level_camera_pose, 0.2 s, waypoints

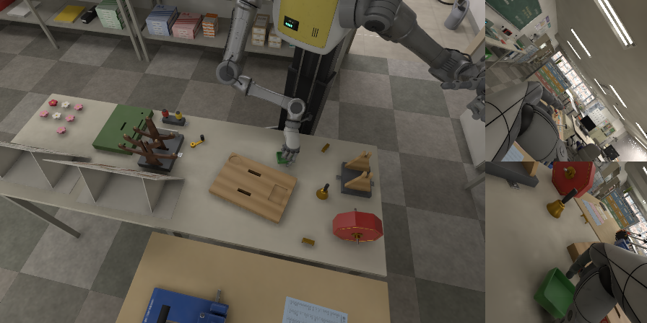R 201 1019 686, -25 97 -6, 11 -3 -99, 48, tips 11 7 134, 16 94 136, 7 47 80, -11 43 71. L 519 441 455, -97 -2 -24, -25 4 97, 74, tips 9 10 133, 16 -112 134, 6 -47 80, -10 -43 72. Camera 1039, 0 84 54, 100 0 0
R550755421475597494511497401048t500500500i500500500m500500500r500500500 L630610364403498476475504597074t500500500i500500500m500500500r500500500

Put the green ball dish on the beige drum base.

R550755421475597495511497401043t500503500i500496500m500500499r500500499 L630610364403498476475505597074i500500501r499500500
